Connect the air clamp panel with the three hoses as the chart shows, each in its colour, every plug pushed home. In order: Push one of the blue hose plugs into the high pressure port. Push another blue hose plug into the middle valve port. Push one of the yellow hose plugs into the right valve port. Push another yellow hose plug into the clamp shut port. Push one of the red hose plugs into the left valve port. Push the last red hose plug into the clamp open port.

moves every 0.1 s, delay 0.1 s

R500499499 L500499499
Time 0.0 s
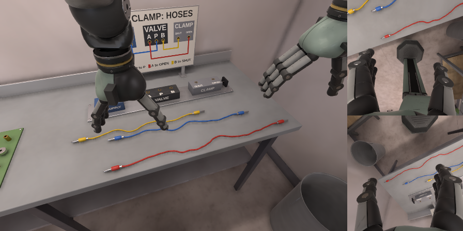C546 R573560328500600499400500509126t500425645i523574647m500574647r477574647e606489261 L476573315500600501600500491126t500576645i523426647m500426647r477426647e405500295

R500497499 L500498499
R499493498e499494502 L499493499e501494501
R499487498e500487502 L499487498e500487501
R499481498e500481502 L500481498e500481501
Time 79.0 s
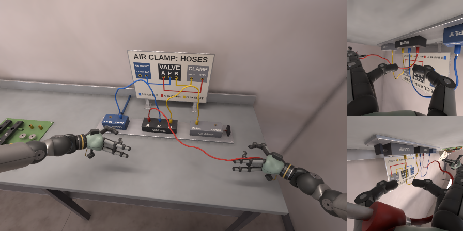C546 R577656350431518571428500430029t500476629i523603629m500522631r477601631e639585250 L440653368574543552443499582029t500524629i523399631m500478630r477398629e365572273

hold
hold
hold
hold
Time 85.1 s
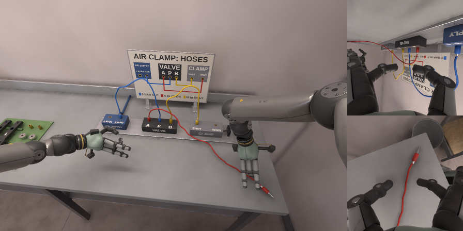C546 R587668334540586468454488412043t500468630i523603629m500529631r477600631e586558310 L440653367574542552443499582029t500524629i523399631m500478630r477398629e366572272

R509498488499513501500t500503498m500494499
R509498488499513500500t500503500m500496500
R509499488500512500500t500505501e508499497
R508499488500512500500t500506501i500499501m500498499r500502498e506496498
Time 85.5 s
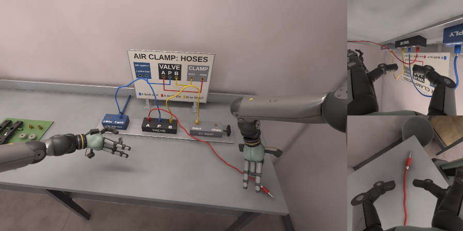C546 R590668329533586461438488422033t500472628i523603629m500522631r477600631e591558308 L440653367574542552443499582029t500524629i523399631m500478630r477398629e365572272

R508500487500513500500t500509499i500496504m500494497r500500499e508498496
R509503486500513500500t500501501i500501500m500501500r500503498
R510505486500512500500t500500499i500499500m500497500r500503497
R509507487500509500500t500498501i500501499m500503502
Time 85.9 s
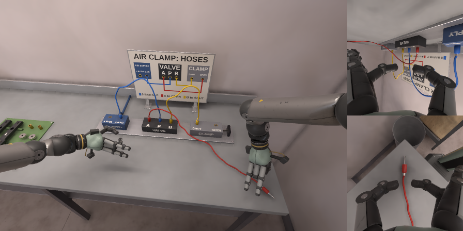C546 R594669324525586455425488435026t500477629i523601630m500520630r477599632e597558306 L440653367574542552443499582029t500524629i523399631m500478630r477398629e366572273

R507506490500505500500i500502498r500504496
R504504493
Rm500501500r500504496
hold
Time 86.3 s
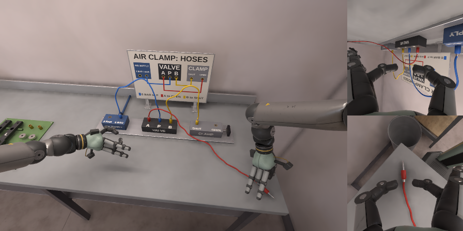C546 R595671321523586454422488439028t500476629i523600631m500522631r477599632e599559304 L440653367574542552443499582029t500524629i523399631m500478630r477398629e365572273

hold
R503509495
R505519491
R507526490
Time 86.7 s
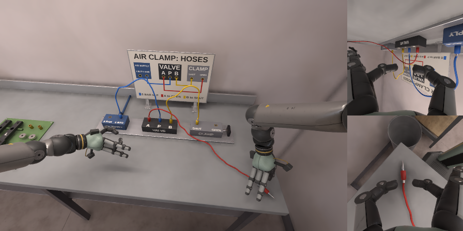C546 R596675320523586454422488439028t500476629i523601631m500522631r477599633e600562304 L440653367574542552443499582029t500524629i523399631m500478630r477398629e366572273

R506527491501501500500
R503523494
R502516496r500504496
R501508498
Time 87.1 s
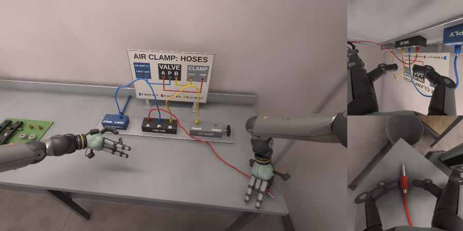C546 R598685317523586454421489439028t500477628i523601631m500522631r477599633e599569303 L440653367574543552443499582029t500524629i523399631m500478630r477398629e365572273

R500503498500500501500
Rt500503501i500502498m500496500
Rt500504501m500495500
Rm500495500r500504496
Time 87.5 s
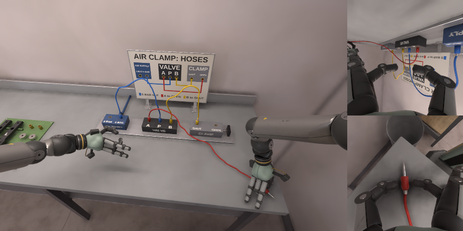C546 R598685318523586455421489440024t500478628i523600631m500519631r477598633e599569304 L440653367574542552443499582029t500524629i523399631m500478630r477398629e366572273

Rm500495500
Rt500502501m500495500
Rm500495500
Rt500502501m500495500
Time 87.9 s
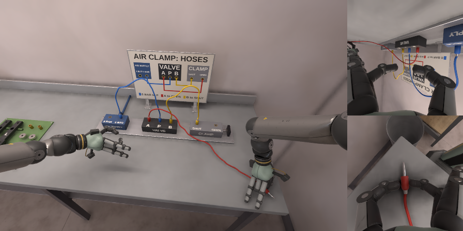C546 R598685318522586455421489439015t500481627i523600632m500514631r477598633e599569304 L440653367574542552443499582029t500524629i523399631m500478630r477398629e366572273

Rt500503502m500495500
Rt500498502m500499500
Rt500506497i500501499m500487492r500503498
Rt500514492i500498501m500476481r500499500
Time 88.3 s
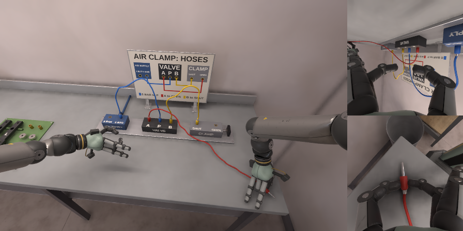C546 R598685318522586455421489439012t500482628i523600632m500511631r477598633e599569304 L440653367574542552443499582029t500524629i523399631m500478630r477398629e366572273

Rt500520487i500495504m500470473r500496503
Rt500519488i500494505m500471475r500494505
Rt500521488i500495503m500469475r500494505
Ri500497502m500469474r500494505
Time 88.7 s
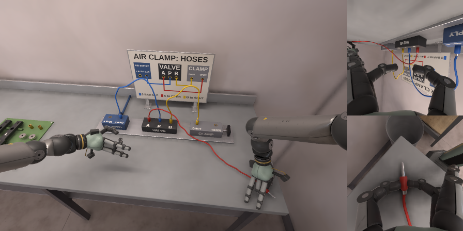C546 R598685318522586454421488440010t500483627i523592638m500511630r477597634e599569303 L440653367574542552443499582029t500524629i523399631m500478630r477398629e366572273

Ri500498502r500493505
Rt500520487i500494503r500493505
R500496499i500496502r500493505
R499487502i500499501
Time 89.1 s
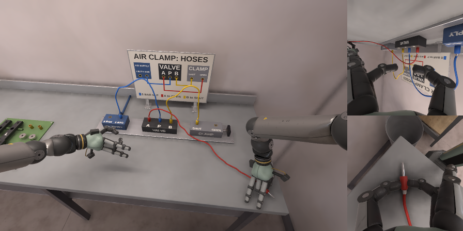C546 R598685318521586454421487440010t500484628i523585643m500511631r477594637e599569303 L440653367574542552443499582029t500524629i523399631m500478630r477398629e366572273

R497474507502500501500m500468472r500494504
R495463510507500504500t500517489i500505497m500472477r500495503
R495458512511500507500t500514491i500501499m500476482r500494504
R494458514513500510500t500511494m500481487r500493504e534465479
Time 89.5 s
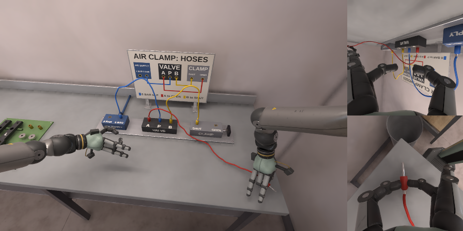C546 R595671322517591462422489438010t500484628i523587642m500511631r477587641e609557299 L440653367574542552443499582029t500524629i523399631m500478630r477398629e366572272

R492463517514500512500m500480487r500496502e530469477
R490468520514500512500i500503498r500501499e526480477
R489473522514500512500t500509495m500483489r500501499e523487478
R488478523515500511500i500506496r500499500
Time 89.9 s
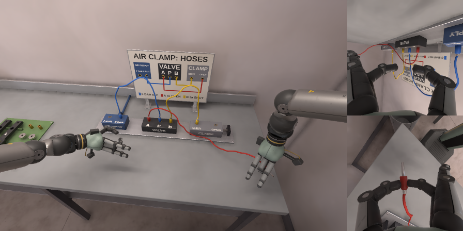C546 R590657331499599483424488436010t500483628i523583644m500510631r477584643e621546289 L440653367574542552443499582029t500524629i523399631m500478630r477398629e365572273

R487482525515501511500
R486486525514501512500r500497501
R486489526515500512500t500511494m500482488r500497501
R485493526515500511500r500497501
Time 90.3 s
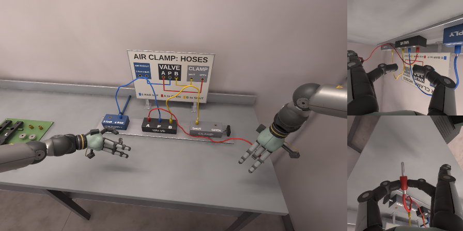C546 R583651343482598505426490434010t500483628i523583644m500510631r477580644e628547281 L440653367574542552443499582029t500524629i523399631m500478630r477398629e365572273

R485495527515500511500t500513492i500506496m500479485r500497501
R485497527515500512500t500511494i500505497m500482488
R484498528516500512500t500513492m500479485
R485499528516501512500t500515491i500505497m500476482
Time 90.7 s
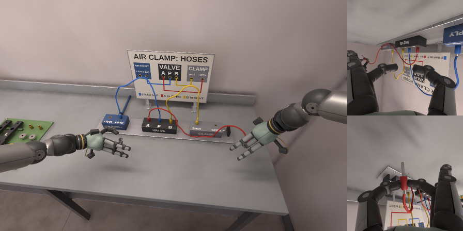C546 R575649357466590526428492432010t500483628i523585643m500511631r477577645e632552277 L440653367574543552443499582029t500524629i523399631m500478630r477398629e365572273

R485499527515501512500t500517489m500473479
R484499528515500512500t500519488m500471476e499514501
R483499529516500511500t500520486m500469473e497518504
R482500531516500511500e494523507
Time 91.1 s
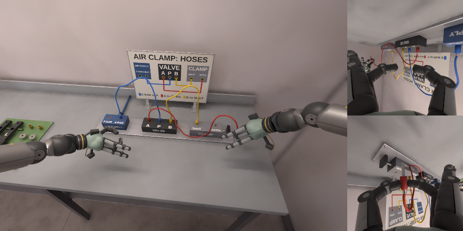C546 R567648370451575545428495430009t500484628i523588640m500511631r477577645e632559276 L440653367574543552443499582029t500524629i523399631m500478630r477398629e365572273

R482503532515500512500e490526510
R481503534515500512500
R483507534514501510500
R484510535512501509500
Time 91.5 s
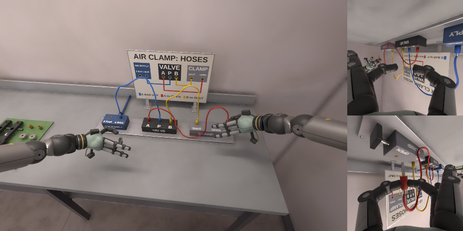C546 R559650386440555559429498430009t500484628i523589640m500511631r477577645e626570281 L440653367574543552443499582029t500524629i523399631m500478630r477398629e365572273

R487513531508500506500
R493514522
R497511513501501501500t500519487m500470475
Rt500517489m500472478
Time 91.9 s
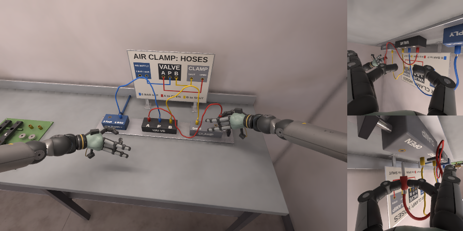C546 R556655397438547562429499430009t500484628i523589640m500511631r477577645e617579287 L440653367574543552443499582029t500524629i523399631m500478630r477398629e365572272

Rt500514491i500498501m500477483r500496502
Rt500510494m500481488r500495502
Rt500509494m500483489r500498501
Ri500499501r500501500
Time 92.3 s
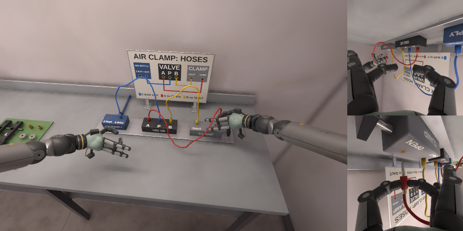C546 R555655397438547563429499430010t500484628i523586642m500511631r477574647e617579288 L440653367574542552443499582029t500524629i523399631m500478630r477398629e365572273

hold
R500499499
Ri500502499m500484490r500501499
hold
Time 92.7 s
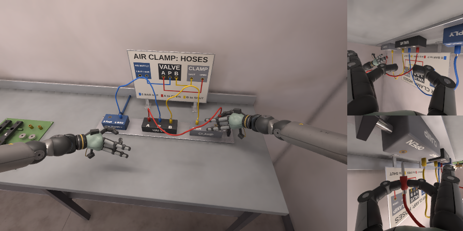C546 R555655397438547563429499430010t500483628i523586642m500511631r477576646e617579288 L440653367574542552443499582029t500524629i523399631m500478630r477398629e365572273

hold
hold
hold
hold
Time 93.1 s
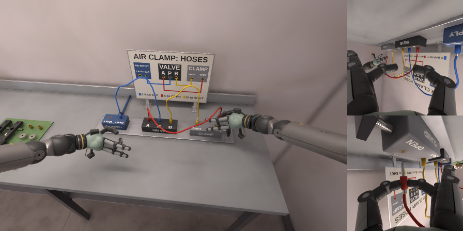C546 R555655397438547563429499430010t500483628i523587641m500511631r477577645e617579288 L440653367574542552443499582029t500524629i523399631m500478630r477398629e365572273

hold
hold
hold
hold
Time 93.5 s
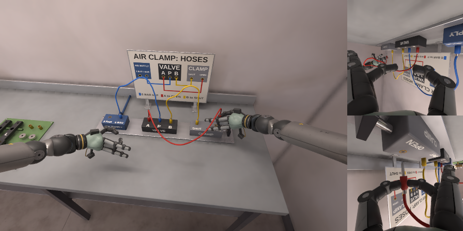C546 R555655397438547563429499430010t500483628i523587641m500511631r477577645e617579288 L440653367574542552443499582029t500524629i523399631m500478630r477398629e365572273

hold
hold
hold
hold
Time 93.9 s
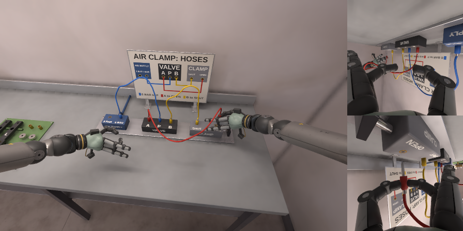C546 R555655397438547563429499430010t500483628i523587641m500511631r477577645e617579288 L440653367574542552443499582029t500524629i523399631m500478630r477398629e365572273

hold
hold
hold
R498504499501500500500
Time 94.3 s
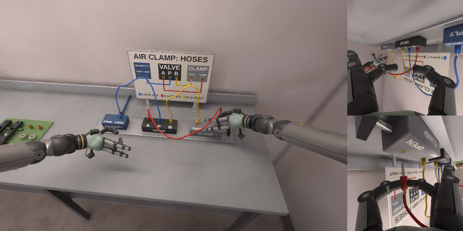C546 R555655397438547563429499430010t500483628i523587641m500511631r477577645e617579288 L440653367574542552443499582029t500524629i523399631m500478630r477398629e365572273

R496509498
R497511498501500500500
R500509499
R500508499
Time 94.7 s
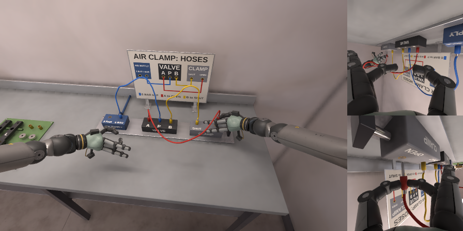C546 R554659397438546563429500430010t500483628i523587641m500511631r477577645e615583288 L440653367574543552443499582029t500524629i523399631m500478630r477398629e365572273

R500507498
R501508498
R501508499
R500510498
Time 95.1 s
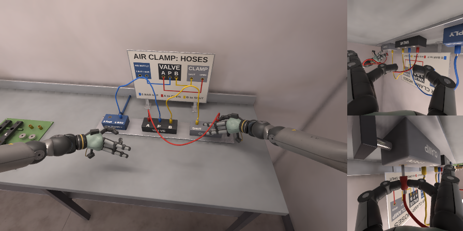C546 R554663397438546563429500430010t500483628i523587641m500511631r477577645e613585289 L440653367574542552443499582029t500524629i523399631m500478630r477398629e365572273

R501510498
R501509497t500512493m500481487r500501500
Rt500514491m500478484
Rt500516490m500475481
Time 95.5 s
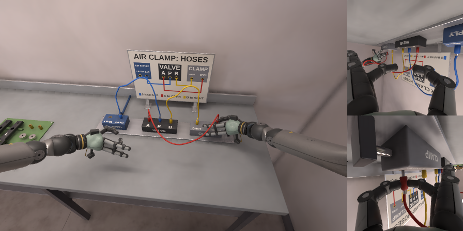C546 R554665398438546564429500430010t500483628i523587641m500511631r477578645e612587289 L440653367574542552443499582029t500524629i523399631m500478630r477398629e366572273

Rt500518488m500472478
Rt500520486m500470475
Rm500469473
R501504497
R501509497
R502515497
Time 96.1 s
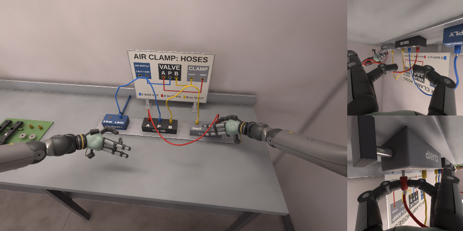C546 R554665398438545564429500430010t500484628i523587641m500511631r477578645e611587289 L440653367574542552443499582029t500524629i523399631m500478630r477398629e366572273

R502520497
R502524496
R501519497
hold
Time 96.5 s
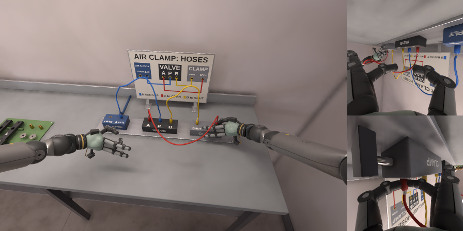C546 R554669399437545564429501430010t500484627i523587641m500511631r477578645e609591290 L440653368574542552443499582029t500524629i523399631m500478630r477398629e366572274

R502510495
R502504496
R502500496
R502498496
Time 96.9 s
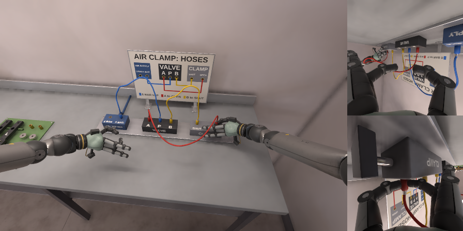C546 R554668398438546563429500430009t500484627i523587641m500511631r477578645e610589290 L441653368574542552443499582029t500524629i523399631m500478630r477398629e366572273

R502499496
R502502496
hold
hold
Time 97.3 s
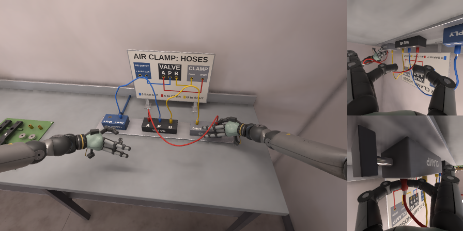C546 R554668398438546564429500430009t500484628i523587641m500511631r477578645e610589289 L440653367574542552443499582029t500524629i523399631m500478630r477398629e365572272

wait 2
R502501497t500516490m500473478
R502500497t500507496m500488493
R502499497t500499500i500501500m500499500
Rm500501500
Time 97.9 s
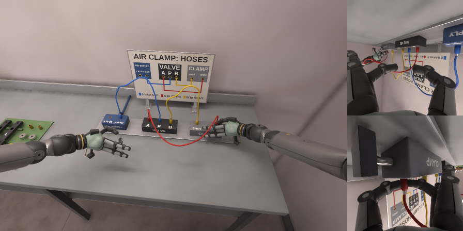C546 R554668397438546563429500430010t500483628i523587641m500511631r477578645e610589289 L440653367574542552443499582029t500524629i523399631m500478630r477398629e366572273

Rt500499500
Rm500501499
Rt500497499i500499501m500502499
Rt500493500i500504498m500508499r500507497
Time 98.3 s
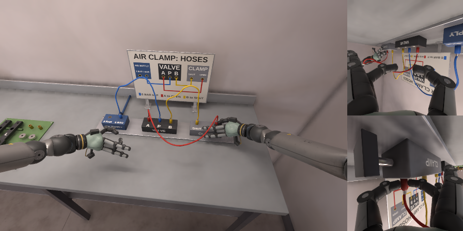C546 R554669397438546563429500430013t500482628i523588641m500513631r477578645e610589289 L440653367574542552443499582029t500524629i523399631m500478630r477398629e365572273

Rt500491500i500509494m500511499r500515492
Rt500494501i500507495m500508500r500519488
Rt500498501i500511491r500516489
Rr500511491
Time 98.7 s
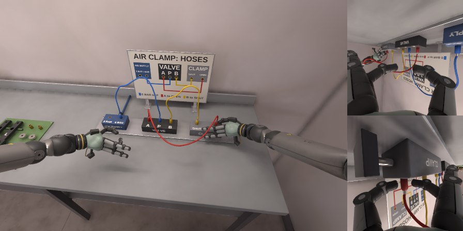C546 R554669397438546563429500430029t500475628i523594637m500522631r477593637e610589289 L440653367574542552443499582029t500524629i523399631m500478630r477398629e365572273

Rt500501501i500507494r500507494
R501498497i500507494
R506495493i500504496e505494499
R512491487i500504497
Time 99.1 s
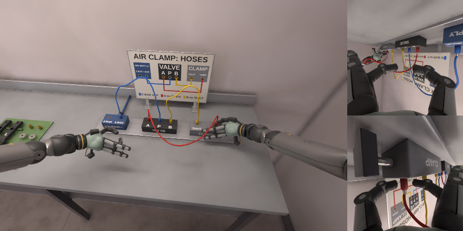C546 R554668396438546563429500430029t500476629i523600631m500522631r477601630e612588288 L440653367574542552443499582029t500524629i523399631m500478630r477398629e365572273

R518485479r500501499
R523483472
R525481465
R523482458500499500500
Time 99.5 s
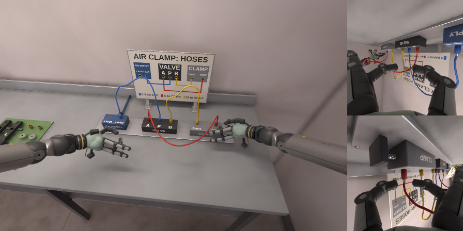C546 R563662387438546564428500430029t500476629i523602629m500522631r477602629e625580279 L440653367574542552443499582029t500524629i523399631m500478630r477398629e365572273

R518484455
R515488452e526483465
R512490454e521485468
R511490457
